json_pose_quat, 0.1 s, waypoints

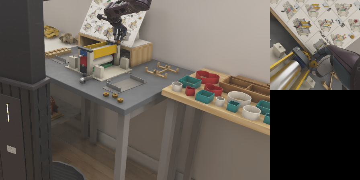R 492 -180 972, 0 0 -100, 99 -12 0, 17, tips 11 23 104, 20 52 104, 4 54 105, -8 36 47, -18 35 42. Base. Camera -1020 -838 1415, 86 30 -40, 36 -93 8
{"arm": {"position": [0.492, -0.180, 0.972], "rotation": [0.000, 0.747, 0.665, 0.002], "gripper": 0.017, "thumb": [0.011, 0.023, 0.104], "index": [0.020, 0.052, 0.104], "middle": [0.004, 0.054, 0.105], "ring": [-0.008, 0.036, 0.047], "little": [-0.018, 0.035, 0.042]}, "base": [0.000, 0.000, 0.000]}

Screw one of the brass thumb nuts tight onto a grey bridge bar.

{"arm": {"position": [0.492, -0.182, 0.973], "rotation": [0.002, 0.746, 0.666, -0.002], "gripper": 0.027, "thumb": [0.010, 0.017, 0.104], "index": [0.021, 0.058, 0.104], "middle": [0.004, 0.061, 0.105], "ring": [-0.008, 0.036, 0.048], "little": [-0.018, 0.034, 0.043]}, "base": [0.000, 0.001, 0.000]}
